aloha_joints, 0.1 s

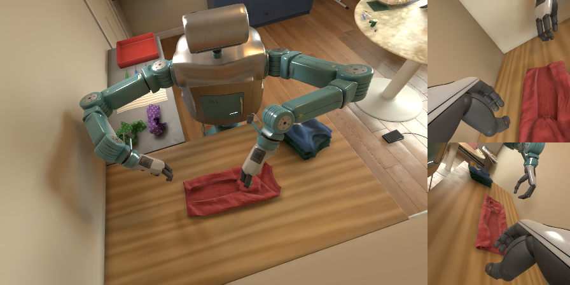R joints 103 64 -78 102 114 -69 -39, 525 -242 116, 0 2 -100, 26 97 2, 34, tips 15 23 124, 21 71 125, 4 72 125. L joints 125 40 -95 109 81 -60 40, 572 88 169, 4 -2 -100, -82 57 -5, 22, tips 16 -31 123, 21 -67 124, 4 -68 124. Torso joints 151. Base. Camera 854 36 818, -55 -9 -83, 1 99 -12
[2.179, 0.697, -1.665, 1.897, 1.412, -1.041, 0.696, 0.23, 0.016, -0.031, 0.123, 0.021, -0.067, 0.124, 0.004, -0.068, 0.124, 1.804, 1.113, -1.365, 1.785, 1.989, -1.201, -0.686, 0.35, 0.015, 0.023, 0.124, 0.021, 0.071, 0.125, 0.004, 0.072, 0.125, 0.151, 0.000, 0.000, 0.000]

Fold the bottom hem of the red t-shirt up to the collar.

[2.133, 0.582, -1.651, 1.789, 1.427, -1.007, 0.611, 0.35, 0.015, -0.022, 0.124, 0.021, -0.071, 0.126, 0.004, -0.071, 0.125, 1.785, 1.079, -1.356, 1.752, 2.021, -1.226, -0.766, 0.35, 0.015, 0.023, 0.124, 0.021, 0.071, 0.125, 0.004, 0.072, 0.125, 0.151, 0.000, 0.000, 0.000]
